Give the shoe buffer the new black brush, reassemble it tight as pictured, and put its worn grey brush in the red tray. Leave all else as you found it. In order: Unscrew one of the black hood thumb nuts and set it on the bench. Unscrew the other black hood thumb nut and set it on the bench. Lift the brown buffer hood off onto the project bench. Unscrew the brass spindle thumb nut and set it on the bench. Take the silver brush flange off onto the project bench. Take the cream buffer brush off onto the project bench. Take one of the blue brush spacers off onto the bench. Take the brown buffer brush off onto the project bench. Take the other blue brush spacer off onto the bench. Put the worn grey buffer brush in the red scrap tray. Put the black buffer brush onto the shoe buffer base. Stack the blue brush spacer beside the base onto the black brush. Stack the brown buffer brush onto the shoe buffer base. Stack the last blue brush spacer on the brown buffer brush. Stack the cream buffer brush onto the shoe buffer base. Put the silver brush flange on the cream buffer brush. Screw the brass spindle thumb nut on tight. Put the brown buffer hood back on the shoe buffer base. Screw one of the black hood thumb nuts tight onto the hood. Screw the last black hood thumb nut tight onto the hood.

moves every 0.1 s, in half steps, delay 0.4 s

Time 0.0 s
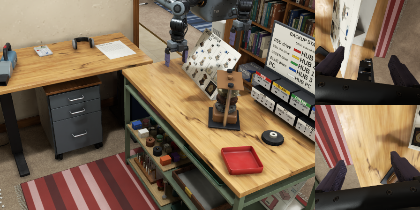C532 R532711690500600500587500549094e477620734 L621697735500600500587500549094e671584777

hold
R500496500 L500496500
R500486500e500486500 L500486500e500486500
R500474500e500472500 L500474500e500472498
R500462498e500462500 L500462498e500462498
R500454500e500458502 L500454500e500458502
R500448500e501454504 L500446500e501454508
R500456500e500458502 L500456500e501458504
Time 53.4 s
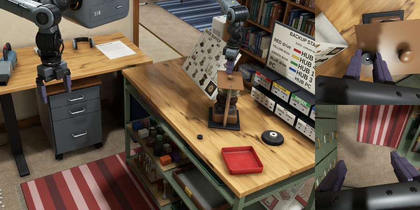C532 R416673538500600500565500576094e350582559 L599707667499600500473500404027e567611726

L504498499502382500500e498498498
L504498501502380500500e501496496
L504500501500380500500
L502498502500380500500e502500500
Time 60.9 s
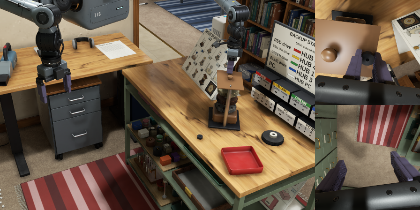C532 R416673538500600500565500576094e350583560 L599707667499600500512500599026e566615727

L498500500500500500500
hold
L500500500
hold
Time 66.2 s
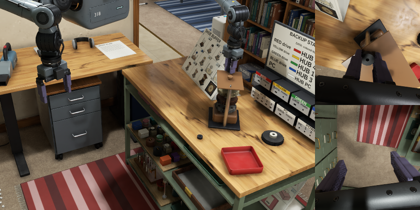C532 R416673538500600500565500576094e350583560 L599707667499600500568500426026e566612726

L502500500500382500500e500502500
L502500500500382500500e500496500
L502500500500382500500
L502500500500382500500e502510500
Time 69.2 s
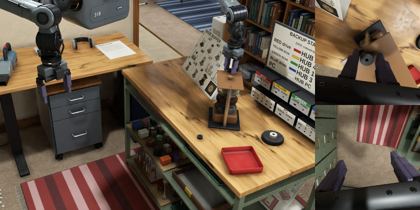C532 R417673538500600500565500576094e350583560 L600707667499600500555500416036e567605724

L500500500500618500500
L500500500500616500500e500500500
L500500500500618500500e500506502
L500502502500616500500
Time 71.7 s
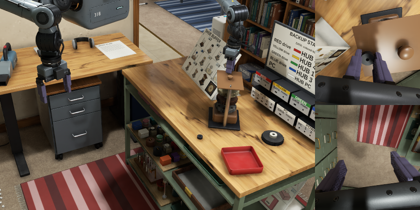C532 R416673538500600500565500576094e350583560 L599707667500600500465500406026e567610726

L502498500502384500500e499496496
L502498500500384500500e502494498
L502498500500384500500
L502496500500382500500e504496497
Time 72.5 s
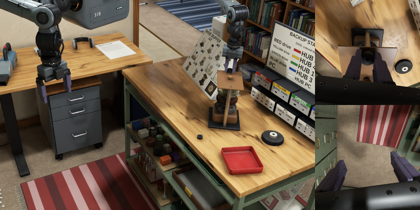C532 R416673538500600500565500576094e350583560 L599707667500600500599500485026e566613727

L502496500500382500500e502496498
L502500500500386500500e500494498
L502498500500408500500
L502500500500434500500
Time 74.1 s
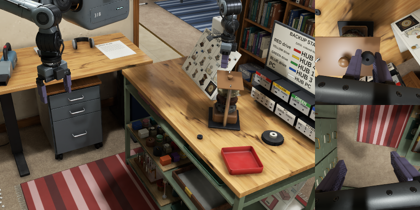C532 R416673538500600500565500576094e350583560 L589699664500600500538500592026e566605729

L427566485500604500500
L431570484500604500500
L435576483500604500500e503524449
L443580486500604500500e498534448
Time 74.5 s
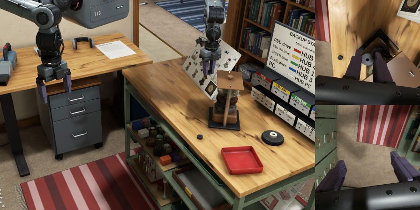C532 R417673538500600500565500576094e350583559 L570709659500600500593500537026e567606726

L454582491500604500500e497550464
L464590491498602500500e493554465
L473598496500604500500e489562465
L481596495500604500500e486564472
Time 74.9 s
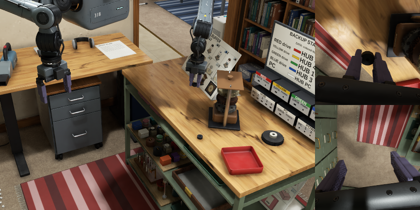C532 R416673538500600500565500576094e350583560 L555726656501600500591500458026e567612716

L485598496498598500500e481572479
L490590499498570500500e479566481
L496578499498538500500
L500556500500516500500
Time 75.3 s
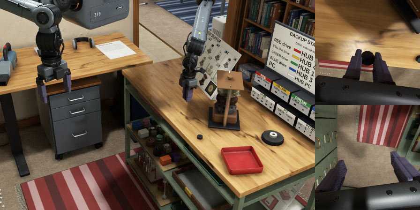C532 R417673538500600500565500576094e350583560 L547746654500600501534500406026e566624707

L502534500500504498524e490526498
L502516500
hold
L500502500
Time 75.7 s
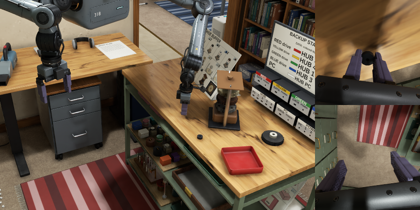C532 R416673538500600500565500576094e350583560 L545765654499600500490500401026e561638701

hold
L500500500
hold
hold
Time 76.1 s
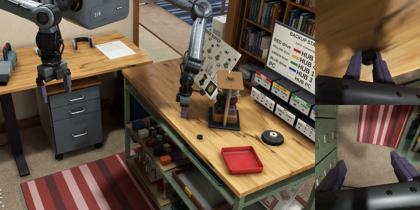C532 R417673538500600500565500576094e350583560 L545768654500600500489500401028e560642701

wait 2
L500476500
L502448500
L506420499
L506402499
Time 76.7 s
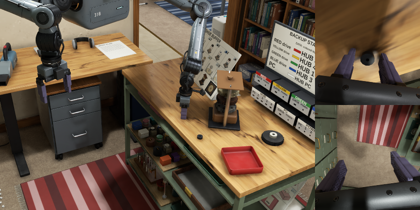C532 R417673538500600500565500576094e350583560 L545768654500600500489500401050e560642701

L512388498
L520382499e519426530
L534384497e514426524
L550392495e510430527
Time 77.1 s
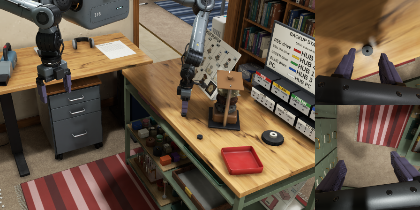C532 R417673538500600500565500576094e350583560 L546755654501600500489500401050e563636704

L568400492500502502500
L579408490
L587412489
L589418489
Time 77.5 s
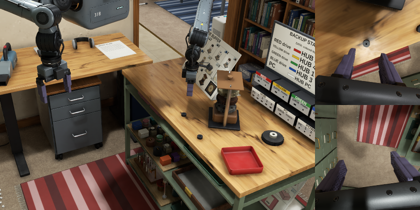C532 R417673538500600500565500576094e350583560 L552729653501600500489500401050e567620712

L594422490502500500500
L598428490
L599440487
L594458490e497474466
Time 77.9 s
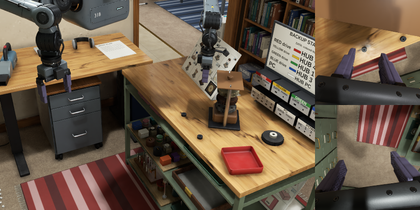C532 R417673538500600500565500576094e350583560 L570709651500600499488499401050e567608717

L564496493
L530530496
L508530499
L502510500
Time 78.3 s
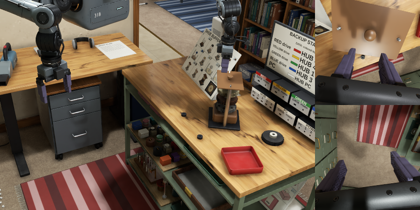C532 R417673538500600500565500576094e350583560 L591694649500600500488500401050e567601715

L502500500
hold
L498506500
L498524500
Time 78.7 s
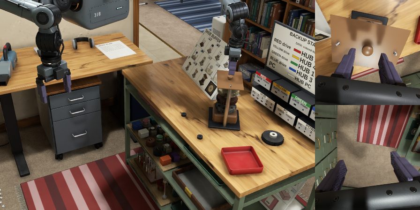C532 R416673538500600500565500576094e350583560 L597698648500600500488500401050e567602709

L498544500
L498546502
L500534500500500500460
L502518500500500500460
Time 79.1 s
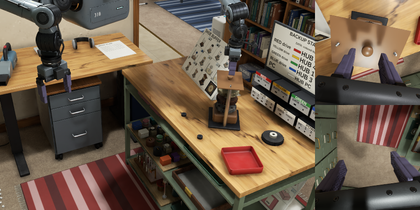C532 R417673538500600500565500576094e350583560 L597699648500600500488500401050e567602709

L500506500500500500460
hold
hold
L500500500500500500462
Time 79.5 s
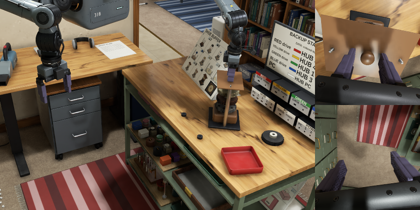C532 R417673538500600500565500576094e350583560 L597707648500600500488500401050e567606708

hold
hold
hold
L500474500
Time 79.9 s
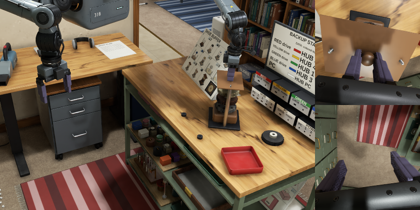C532 R417673538500600500565500576094e350583560 L597707648500600500488500401027e567607708

L497448505
L478438526
L453448553
L433480579
L421514593e488502611
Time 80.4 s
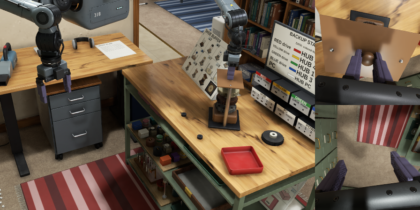C532 R416673538500600500565500576094e350583560 L597704648500600500488500401027e567606708

L413534596e483514602
L415540594e478522596
L419548593e473528591
L420556591e469532588
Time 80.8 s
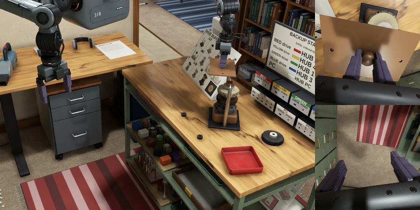C532 R417673538500600500565500576094e350583560 L586697662501600500488500401027e566601724

L420558589e462530583
L420558589e456534583
L420558589
L420558591
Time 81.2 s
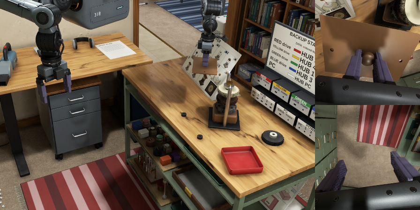C532 R417673538500600500565500576094e350583560 L567706682500600500488500401027e561606746

L422558590
L422558588
L420558589
L420556589498498500500
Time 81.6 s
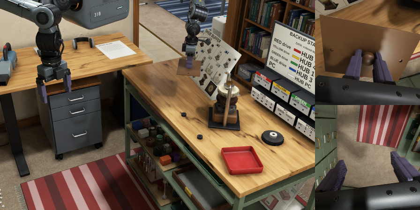C532 R417673538500600500565500576094e350583560 L549720702500600500488500401027e552613763

L422556588
L426556586e475488522
L426556586e496494503
L426554586e513508490
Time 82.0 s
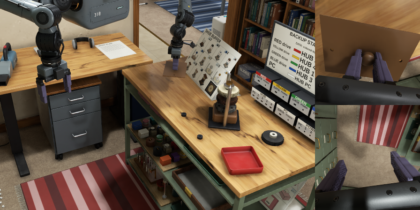C532 R417673538500600500565500576094e350583560 L531733721500600500488500401027e539615778

L424554586500500500500e523528478
L424558584e530552469
L447560563e529570461
L472564532e521574463
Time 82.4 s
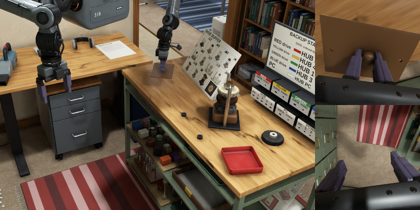C532 R417673538500600500565500576094e350583560 L514746741500600500489500401027e533613783

L489554510e510560472
L496536501500498500525e502536486
L500516500e499516494
L502506500e498504500
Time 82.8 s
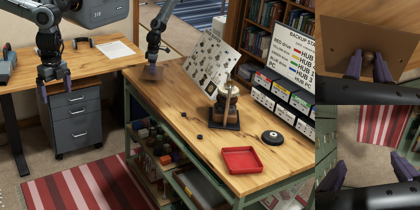C532 R416673538500600500565500576094e350583560 L500759757500600500489500401027e539623776

hold
L500500502
hold
L500500500
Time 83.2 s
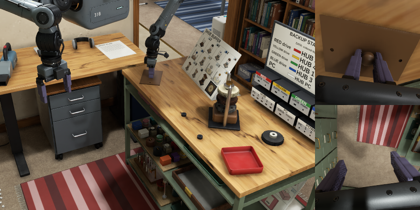C532 R417673538500600500565500576094e350583560 L500766757500600500490500401035e541633772

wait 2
L502474498500502500503
L507448491500506500500e483444535
L528434470500518500500e480426539
L551430446500534500500
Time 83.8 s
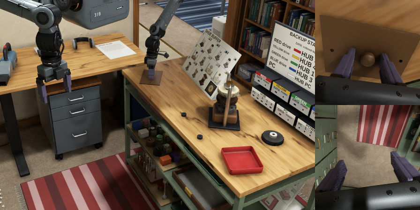C532 R417673538500600500565500576094e350583560 L500767757500600500490500401052e540633772

L571438423500546500500
L578448412500552500500
L579452407500554500500
L580452409500556500500
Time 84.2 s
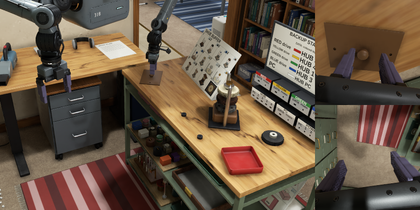C532 R416673538500600500565500576094e350583560 L504755752500600500479500402055e538623778

L580454411500556500500
L580454409500554500500
L580454409502554502500
L580454411502554500500
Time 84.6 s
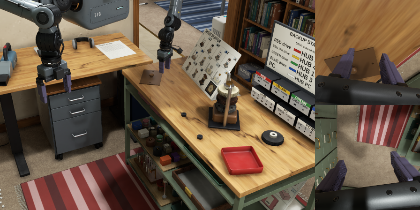C532 R417673538500600500565500576094e350583560 L521743733500600500443500418055e537613780

L582454411500554500500
L580454411500556500500
L580454409502556500500e548520430
L580454409502554500500
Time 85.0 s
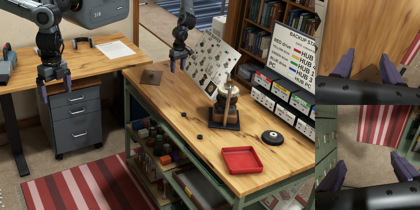C532 R417673538500600500565500576094e350583560 L539733713500600500414500449055e542617775

L582452409500554500500
L578454412500554500500e541500419
L578454410500554500500e543476409
L579452407500554500500e542452401
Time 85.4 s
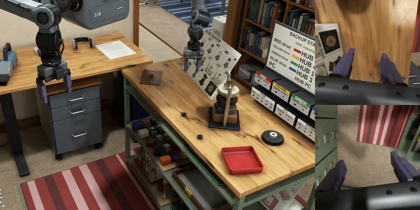C532 R416673538500600500565500576094e350583560 L557722693500600500401500489055e552623762

L582452409500554500500e535440396
L582454409500554498500e526432391
Re500494500 L580462411500554498500e516436388
L575474418500550498500e504460390
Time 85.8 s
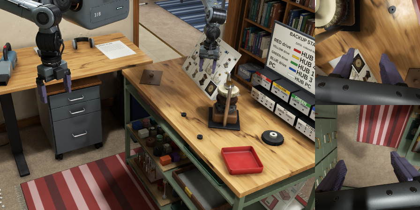C532 R417673538500600500565500576094e350583560 L574712674499600500405499530055e561622744

L549506446500534498500
L522534474500518498500
L507534495
hold
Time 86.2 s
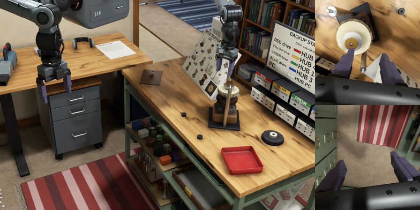C532 R417673538500600500565500576094e350582559 L593703654500600500425500566055e567608720

hold
hold
L498520500
L498538500
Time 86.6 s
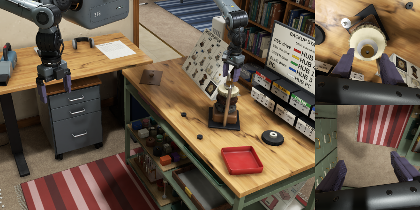C532 R416673538500600500565500576094e350583560 L598707648500600500434500575055e567609708

L498538502
L500526502
L502514500
hold
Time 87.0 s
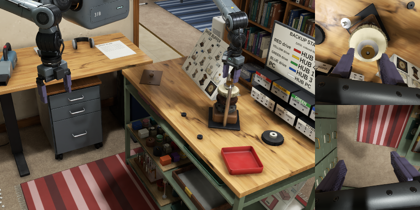C532 R417673538500600500565500576094e350582560 L598710648500600500433500575055e567609708

hold
L498498500500500502460
L500500500500500502460
L500502500500500500460
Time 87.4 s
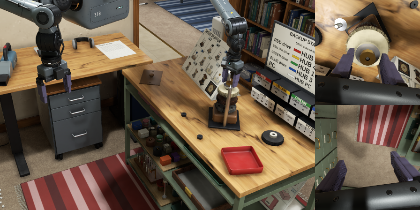C532 R417673538500600500565500576094e350582560 L598715649500600500433500575055e567613707

L500502500
L500500500500500500460
L500500500500500500468
hold
